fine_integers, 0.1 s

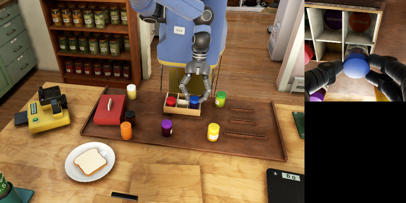R 613 98 970, 29 -1 -96, -6 100 -3, 36, tips 0 -30 177, 15 29 178, -15 28 178. Base. Camera 1587 162 1714, -76 -21 -62, -24 97 -3
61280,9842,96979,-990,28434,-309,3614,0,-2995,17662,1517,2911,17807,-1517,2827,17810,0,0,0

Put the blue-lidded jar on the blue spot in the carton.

61255,9902,95671,-989,28444,-295,2141,0,-1914,17357,1517,1961,17577,-1517,1877,17524,-4,1,2
